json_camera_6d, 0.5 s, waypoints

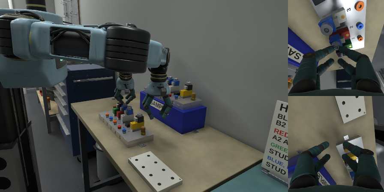R 50 70 772, -3 95 30, -99 3 -17, 32, tips 19 -24 131, 19 24 131, -19 24 131, -19 -23 131. L -97 18 987, -9 77 63, -98 3 -18, 9, tips 18 14 129, 19 -12 128, -19 -12 129, -19 12 129. Base. Camera 1288, 2 -95 -30
{"right": {"position": [0.050, 0.070, 0.772], "rotation": [0.169, 0.299, -0.939, -0.985, 0.027, -0.169], "gripper": 0.032, "thumb": [0.019, -0.024, 0.131], "index": [0.019, 0.024, 0.131], "middle": [-0.019, 0.024, 0.131], "ring": [-0.019, -0.023, 0.131]}, "left": {"position": [-0.097, 0.018, 0.987], "rotation": [0.154, 0.633, -0.758, -0.984, 0.028, -0.176], "gripper": 0.009, "thumb": [0.018, 0.014, 0.129], "index": [0.019, -0.012, 0.128], "middle": [-0.019, -0.012, 0.129], "ring": [-0.019, 0.012, 0.129]}, "base": [0.000, 0.000, 0.000]}

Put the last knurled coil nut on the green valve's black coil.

{"right": {"position": [0.050, 0.070, 0.772], "rotation": [0.169, 0.298, -0.939, -0.985, 0.026, -0.169], "gripper": 0.032, "thumb": [0.019, -0.024, 0.131], "index": [0.019, 0.024, 0.131], "middle": [-0.019, 0.024, 0.131], "ring": [-0.019, -0.024, 0.130]}, "left": {"position": [-0.122, -0.020, 1.043], "rotation": [0.508, 0.520, -0.687, -0.852, 0.187, -0.489], "gripper": 0.031, "thumb": [0.018, 0.023, 0.131], "index": [0.019, -0.023, 0.131], "middle": [-0.019, -0.023, 0.131], "ring": [-0.019, 0.023, 0.131]}, "base": [0.000, 0.000, 0.000]}
